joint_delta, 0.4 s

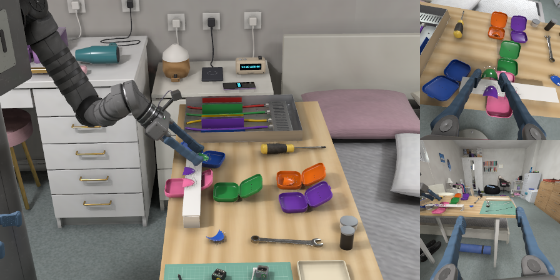R joints -31 25 34 120 119 -49 116, 439 -402 947, 90 42 -7, 43 -89 17, 124. L joints 24 6 -31 106 20 -116 -96, 616 160 872, 66 27 -70, 36 -93 -2, 43. Camera 1228 -1167 1695, -35 81 -47, 92 38 -3

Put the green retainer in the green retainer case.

R500500500500501499499500 L644468532268655566365497
